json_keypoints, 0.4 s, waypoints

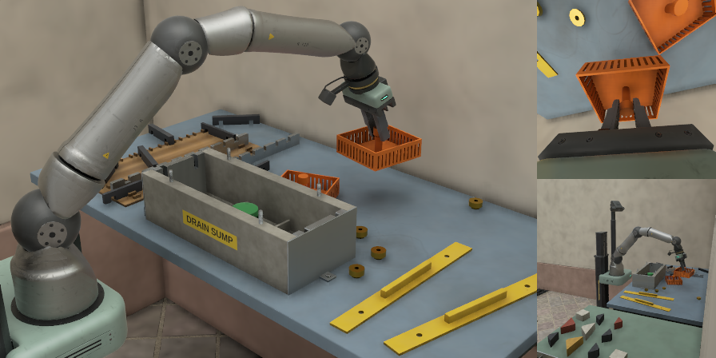R 716 -192 165, 36 -7 -93, 19 98 0, 23. Base. Camera -529 -1147 777, 63 65 -42, 71 -70 -2
{"arm": {"points": [673.4, -183.3, 276.4, 712.4, -212.8, 164.8, 720.6, -171.0, 164.7]}, "base": [0.0, 0.0, 0.000]}

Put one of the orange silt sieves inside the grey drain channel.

{"arm": {"points": [582.3, -196.6, 306.2, 622.7, -218.9, 194.2, 627.2, -186.2, 194.2]}}
